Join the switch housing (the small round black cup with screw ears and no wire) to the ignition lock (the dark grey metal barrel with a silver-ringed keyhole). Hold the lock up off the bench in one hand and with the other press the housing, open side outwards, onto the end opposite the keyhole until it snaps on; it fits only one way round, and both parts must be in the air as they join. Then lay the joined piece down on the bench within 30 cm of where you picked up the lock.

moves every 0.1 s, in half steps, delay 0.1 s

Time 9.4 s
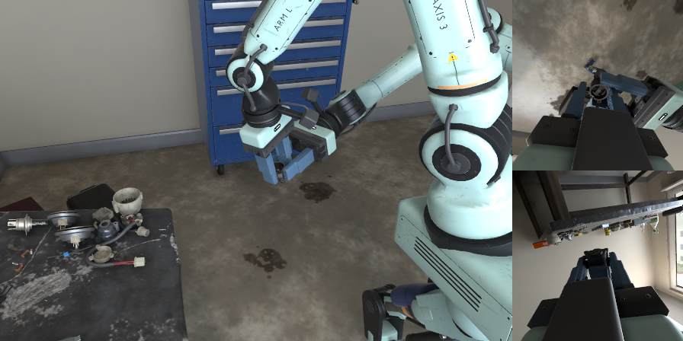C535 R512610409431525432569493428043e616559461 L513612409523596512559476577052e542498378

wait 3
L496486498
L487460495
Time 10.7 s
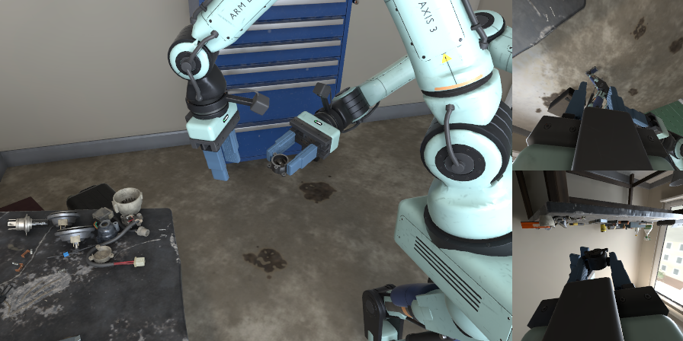C535 R513605408431519431572517433043e620561463 L486605401516598511534484593040e534502381

R509478495522488539500 L368516464490456509500
R509480495522488539500 L370516462490454509500
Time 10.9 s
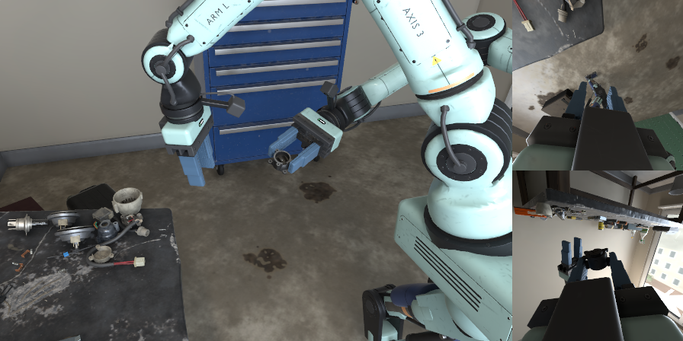C535 R514603407431517430571530437043e621563464 L474607398512599509522488597040e529507384

R510480493522490539500 L370516465490454509500
R510482493524490538500 L370516462490454509500
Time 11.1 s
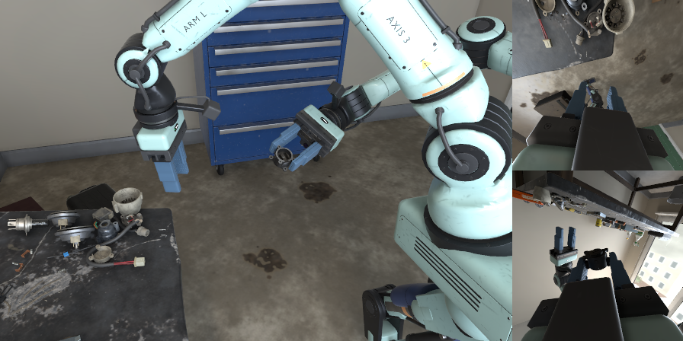C535 R514601407432513428569543442043e622565465 L463608395509599508509492599040e523512386

R510482493524490538500 L374516464490456509500
R509484495523490536500 L381518465490460509500
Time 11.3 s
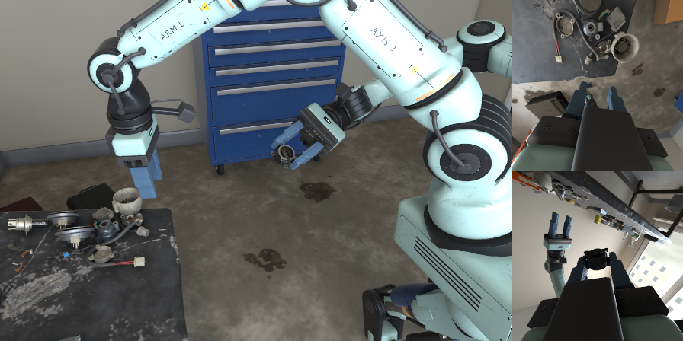C535 R515600406432511427565555447043e623567466 L452609391505600505495495600040e517519388

R509488495519490532500 L405524474493468507500
R506490495515492525500 L438528483494478505500
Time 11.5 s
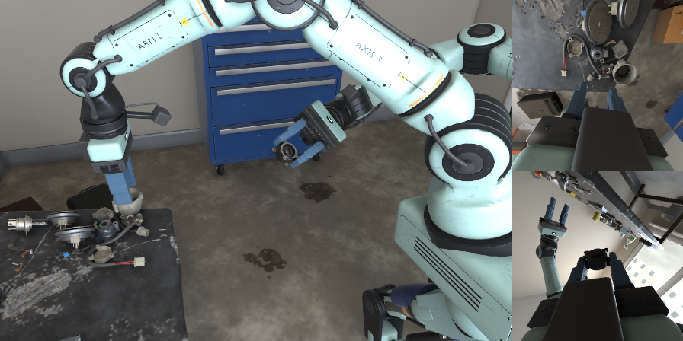C535 R516598406434508426560565454043e624568466 L441611388502600503483498598040e511528389

R503494497511496517500 L468528492
R504496499507498510500 L486522497
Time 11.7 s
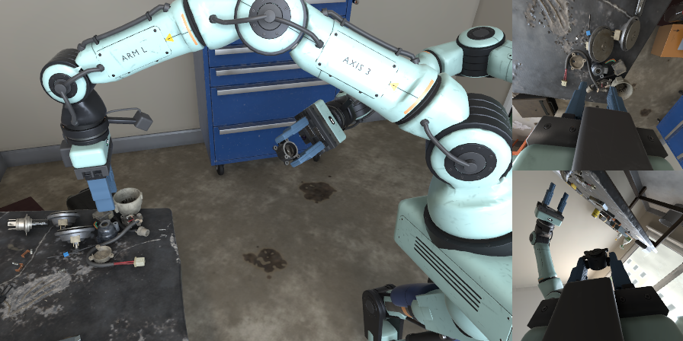C535 R517597405435507424555572459043e624570466 L434613386501600501475500597040e506535388

L493514498
R501498499503498503500
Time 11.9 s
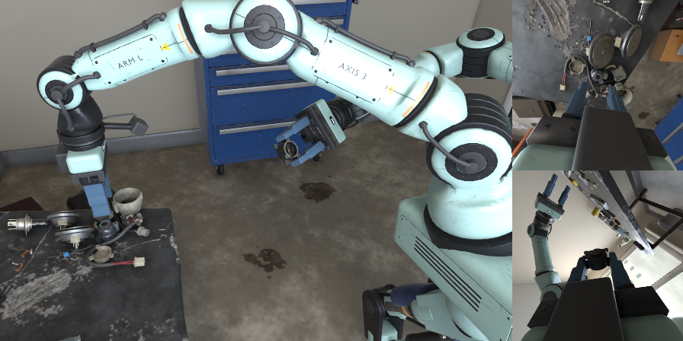C535 R517597405435506424553575461043e624570466 L433615386500600500473500596040e505538388

L497502500500498500500
hold
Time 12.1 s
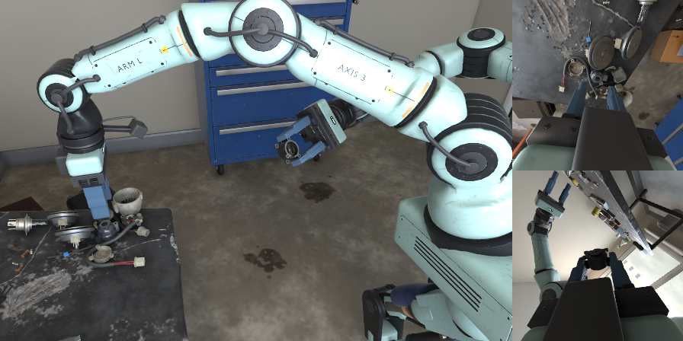C535 R517597405435506424552576462043e624570467 L432616386500600500473500596040e505538388

L500500500
hold
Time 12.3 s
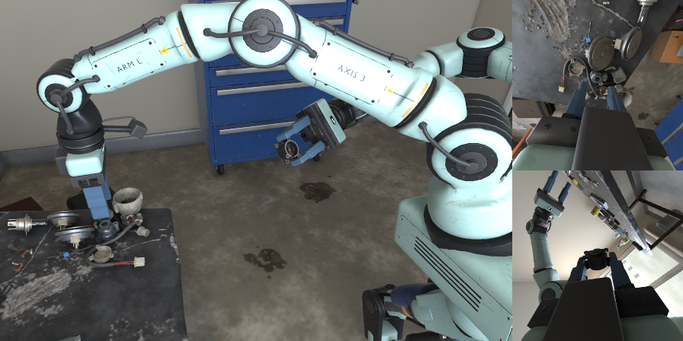C535 R517597405436506424552577462043e624570466 L432616386500600500473500596040e505538388

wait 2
L500516500
L500534497
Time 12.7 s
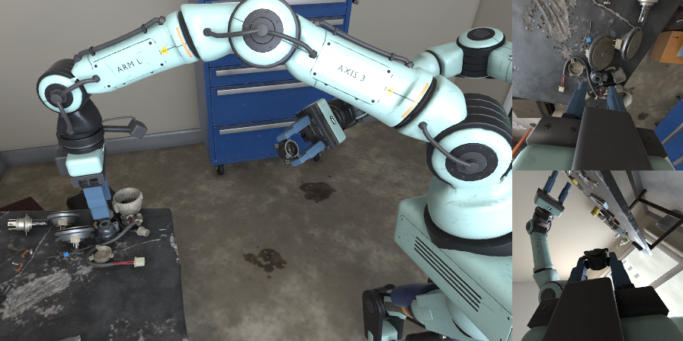C535 R517597405436506424552577462043e624570466 L432616386500600500472500596040e505538388

L502550496
L500554497
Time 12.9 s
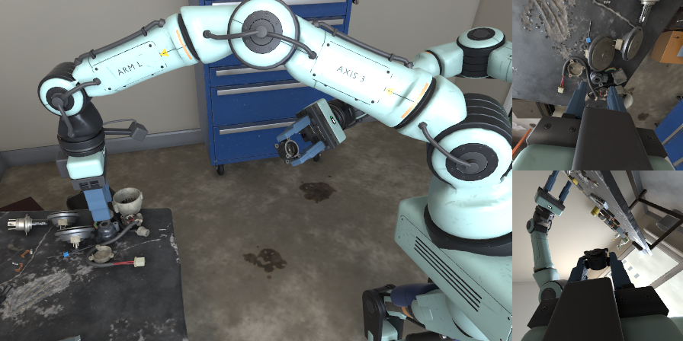C535 R517597405436506424552577462043e624570466 L432618386500600500472500596040e504539388

L500548497
L500538500
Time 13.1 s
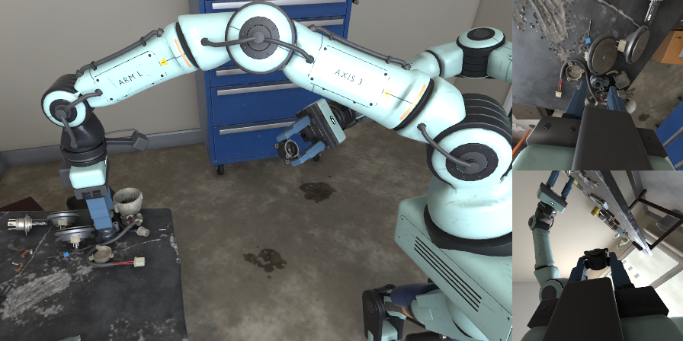C535 R517597405436506424552577462043e624570466 L432623385500600500472500596040e504541388

L500522500
hold
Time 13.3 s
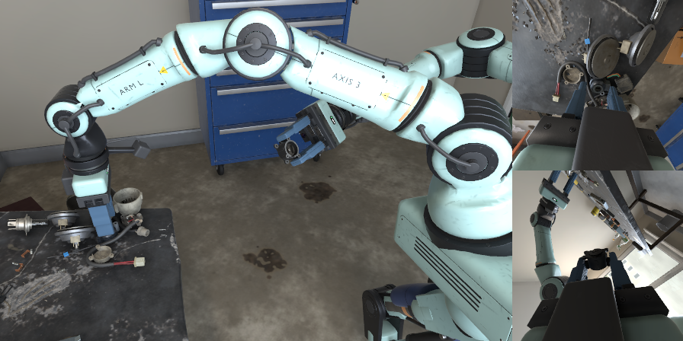C535 R517597405436506424552577462043e624570466 L432627385500600500472500596040e503543388

L500502500
L500502500500502500473
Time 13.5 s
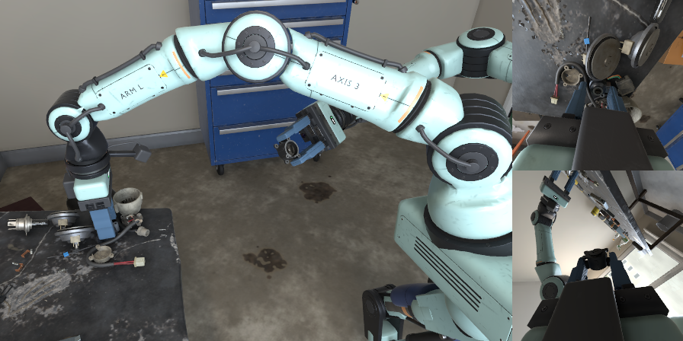C535 R517597405436506424552577462043e624570466 L432628385500600500472500596040e503544388

hold
hold
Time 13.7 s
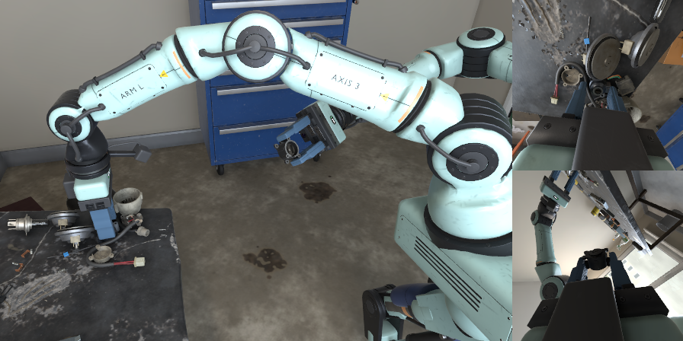C535 R517597405436506424552577462043e624570466 L432628385500600500473500596036e503544388

hold
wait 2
R504496499503498506500 L503474500
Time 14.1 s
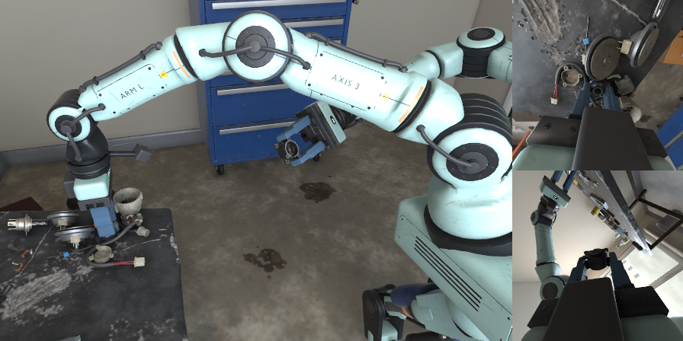C535 R517597405436506424552577462043e624570466 L432628385500600500473500596027e503544388

R507490496507496510500 L506444500
R513484493511494517500 L511408503
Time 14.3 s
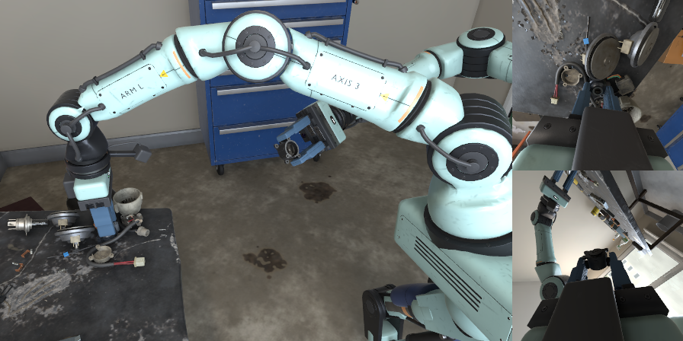C535 R517596405436506423552577463043e624570466 L433628385500600500473500596027e503543388

R516482494515492522500 L522390504
R517486492517490525500 L546392509502502496500
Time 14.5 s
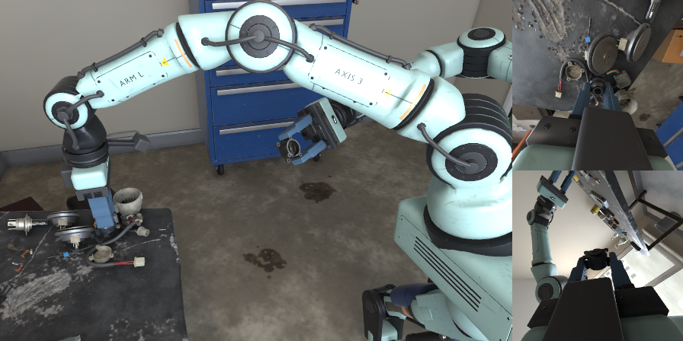C535 R518595404437505423549580466043e625570467 L433620386500600500473500596027e505539388

R517488492520490528500 L569406513503506492500
R519490491519488529500 L589438516505516482500
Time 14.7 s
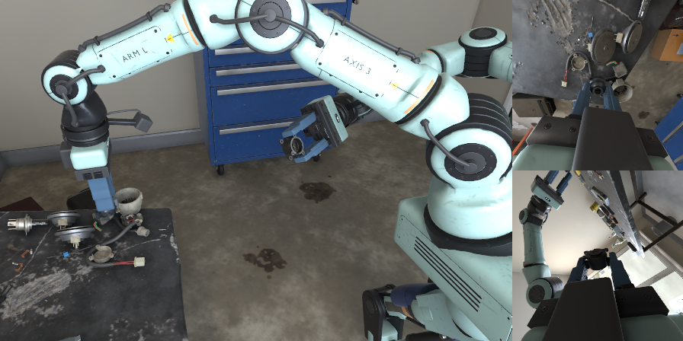C535 R520594404439505421543585471043e626570467 L436611386500600500473500596027e508532388

R519492491519488529500 L596464518507524475500
R519494491517488528500 L598484518507528469500
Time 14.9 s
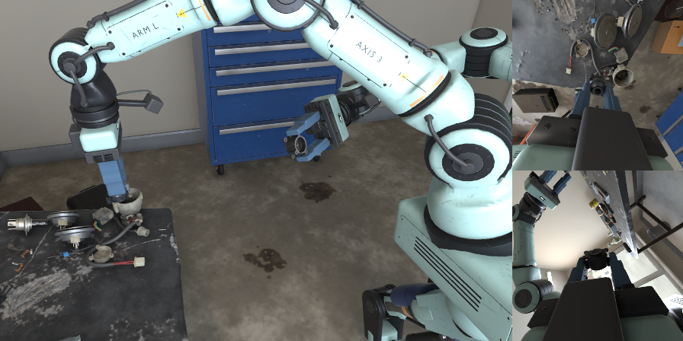C535 R521593403441504419537590478043e626570467 L443604387504600501477499597027e513524388

R517496489517490528500 L597490517508530468500
R519498491517490528500 L597490517508530468500
